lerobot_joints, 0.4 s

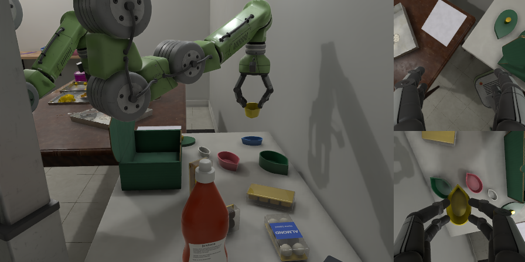R joints 20 -2 97 20 115 153 -10, 506 -355 214, 0 0 -100, -25 97 0, 33, tips 18 -24 146, 18 25 146, -18 25 146, -18 -27 146. L joints -1 -46 85 93 59 -147 123, 431 194 208, 34 0 -94, -43 -89 -16, 126, tips 18 74 147, 18 -74 147, -18 -74 147, -18 74 147. Torso joints 784. Base. Camera -399 -627 473, 83 43 -36, 46 -89 -1
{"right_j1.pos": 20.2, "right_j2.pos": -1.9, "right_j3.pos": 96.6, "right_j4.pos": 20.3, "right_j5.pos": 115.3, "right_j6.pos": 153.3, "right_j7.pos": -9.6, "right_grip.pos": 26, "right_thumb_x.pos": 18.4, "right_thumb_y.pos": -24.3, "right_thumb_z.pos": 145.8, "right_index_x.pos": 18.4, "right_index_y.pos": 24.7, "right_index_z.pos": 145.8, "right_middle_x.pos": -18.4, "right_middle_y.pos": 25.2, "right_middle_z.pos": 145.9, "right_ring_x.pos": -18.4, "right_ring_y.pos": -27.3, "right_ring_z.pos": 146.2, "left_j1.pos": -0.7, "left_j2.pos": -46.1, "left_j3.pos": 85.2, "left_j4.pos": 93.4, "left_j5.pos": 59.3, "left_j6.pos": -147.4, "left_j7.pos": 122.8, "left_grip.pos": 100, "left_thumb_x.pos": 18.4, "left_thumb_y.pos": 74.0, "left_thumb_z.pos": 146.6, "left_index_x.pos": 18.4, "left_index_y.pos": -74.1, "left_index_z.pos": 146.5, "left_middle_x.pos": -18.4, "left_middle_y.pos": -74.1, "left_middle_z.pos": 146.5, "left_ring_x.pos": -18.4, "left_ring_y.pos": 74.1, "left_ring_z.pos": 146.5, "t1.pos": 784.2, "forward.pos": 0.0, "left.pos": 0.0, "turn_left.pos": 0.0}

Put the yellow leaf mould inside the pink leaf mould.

{"right_j1.pos": 16.2, "right_j2.pos": -17.6, "right_j3.pos": 94.2, "right_j4.pos": 36.7, "right_j5.pos": 117.5, "right_j6.pos": 149.6, "right_j7.pos": -19.8, "right_grip.pos": 15, "right_thumb_x.pos": 18.4, "right_thumb_y.pos": -21.5, "right_thumb_z.pos": 145.5, "right_index_x.pos": 18.4, "right_index_y.pos": 19.2, "right_index_z.pos": 144.5, "right_middle_x.pos": -18.4, "right_middle_y.pos": 19.1, "right_middle_z.pos": 144.5, "right_ring_x.pos": -18.4, "right_ring_y.pos": -19.7, "right_ring_z.pos": 144.5, "left_j1.pos": -0.7, "left_j2.pos": -45.9, "left_j3.pos": 85.2, "left_j4.pos": 93.2, "left_j5.pos": 59.3, "left_j6.pos": -147.4, "left_j7.pos": 122.8, "left_grip.pos": 100, "left_thumb_x.pos": 18.4, "left_thumb_y.pos": 74.0, "left_thumb_z.pos": 146.6, "left_index_x.pos": 18.4, "left_index_y.pos": -74.1, "left_index_z.pos": 146.5, "left_middle_x.pos": -18.4, "left_middle_y.pos": -74.1, "left_middle_z.pos": 146.5, "left_ring_x.pos": -18.4, "left_ring_y.pos": 74.1, "left_ring_z.pos": 146.5, "t1.pos": 784.2, "forward.pos": -0.1, "left.pos": 0.2, "turn_left.pos": 0.0}
